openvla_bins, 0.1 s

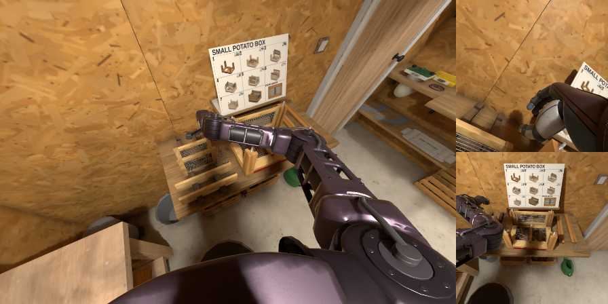R -116 -114 649, -22 27 94, -25 -94 21, 26, tips 13 20 105, 18 59 105, 4 59 105, -11 59 102, -23 61 92. Base. Head -11 54. Camera 754, 0 -58 -81

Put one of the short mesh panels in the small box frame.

124 132 132 126 129 125 87 128 127 128 128 129 128 128 129 128 128 130 128 128 129 128 128 128 128 128 128
